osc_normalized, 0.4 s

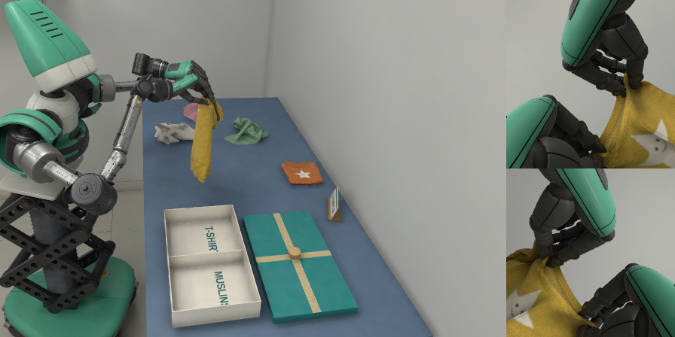R 562 -9 418, 75 19 -63, 38 66 65, 0, tips 15 38 124, 22 53 126, 4 52 127, -13 47 122, -28 49 110. L 539 84 415, 75 19 -63, -65 41 -64, 0, tips 15 -41 123, 23 -51 126, 3 -49 127, -13 -47 121, -27 -49 109. Base. Camera 710 -1347 990, 1 85 -52, 100 3 7

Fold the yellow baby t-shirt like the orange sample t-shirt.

[-0.002, 0.002, 0.000, 0.000, 0.000, 0.000, 1.00, 0.000, 0.000, 0.000, 0.000, 0.000, 0.000, 0.000, 0.000, 0.000, 0.000, 0.000, 0.000, 0.000, 0.000, 0.000, 0.001, -0.001, 0.003, 0.000, 0.000, 0.000, 1.00, 0.000, 0.000, 0.000, 0.000, 0.000, 0.000, 0.000, 0.000, 0.000, 0.000, 0.000, 0.000, 0.000, 0.000, 0.000, -0.115, 0.461, -0.003]
